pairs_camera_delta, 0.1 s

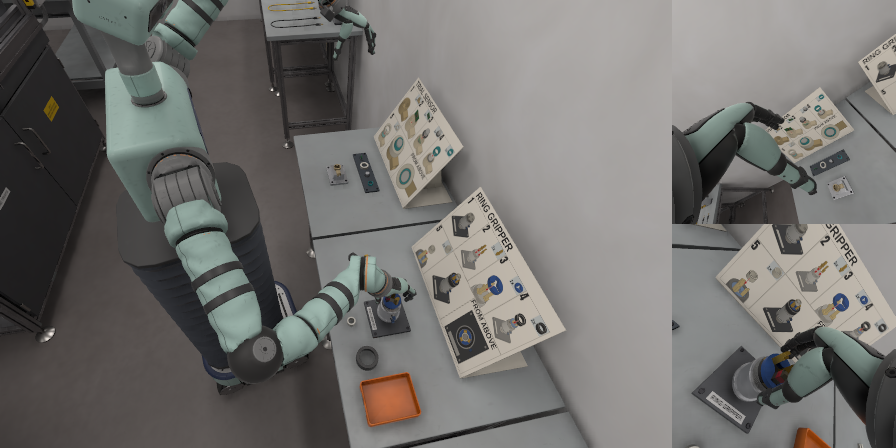R 148 196 929, -2 63 78, 98 -14 14, 63, tips 12 1 105, 18 77 105, 3 77 105. L 45 -424 874, -2 62 78, -92 29 -26, 81, tips 13 10 103, 18 -89 104, 3 -90 105. Base. Camera 960, 2 -63 -78

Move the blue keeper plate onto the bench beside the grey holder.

R: position x=+1 y=+0 z=-1 rotation rx=+0.0 ry=+0.3 rz=+0.4 grip=-3 thumb thumb_x=+0 thumb_y=+2 thumb_z=+0 index index_x=+0 index_y=-3 index_z=+0 middle middle_x=+0 middle_y=-3 middle_z=+0 | L: position x=+0 y=+0 z=+0 | base forward=+0 left=+0 turn_left=+0.0
